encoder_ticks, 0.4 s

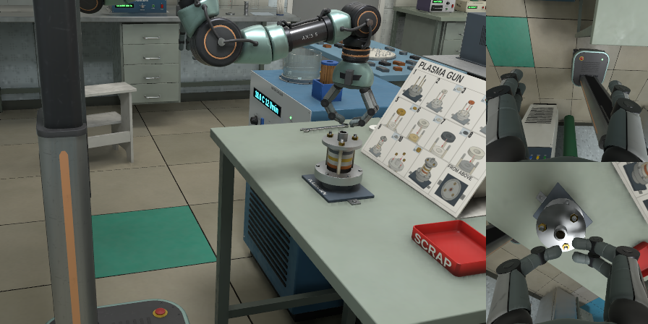R joints 18 11 86 11 -104 41, 511 -310 166, 0 0 -100, 74 -67 0, 14, tips 0 -16 130, 12 15 131, -12 15 131. L joints -23 31 139 30 -109 114, 276 291 224, -1 0 -100, 0 -100 0, 126, tips 0 75 145, 12 -74 147, -12 -74 147. Torso joints 945. Base. Camera -104 -1403 554, 30 88 -37, 95 -30 4
2249,2177,3028,2175,869,2518,14,0,-16,130,12,15,131,-12,15,131,1782,2398,3626,2389,803,3345,126,0,75,145,12,-74,147,-12,-74,147,945,0,0,2048

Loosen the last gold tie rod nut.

2204,2212,3084,2214,856,2531,15,0,-16,130,12,15,131,-12,16,131,1785,2398,3623,2390,803,3344,126,0,75,145,12,-74,147,-12,-74,147,945,0,0,2048
